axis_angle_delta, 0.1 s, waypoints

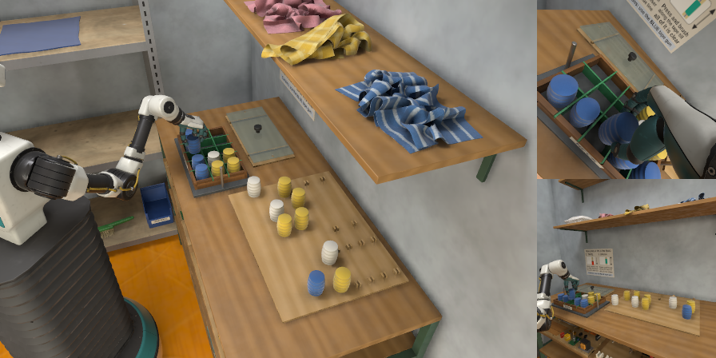R 592 -255 124, 0 -1 -100, 86 -52 0, 44, tips 16 14 124, 24 74 125, 6 72 125, -10 43 56, -22 42 51. Base. Camera -552 -1086 1116, 69 31 -65, 41 -91 0

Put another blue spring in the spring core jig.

position: 0.0 0.1 -0.9; rotation: 0.89 -0.46 0.03 0.6; gripper: 3.0; thumb: 0.0 1.5 -0.2; index: -0.1 -0.8 -0.2; middle: 0.0 -0.7 -0.2; ring: 0.0 0.0 0.0; little: 0.0 0.0 0.0
base: 0.0 0.0 0.0
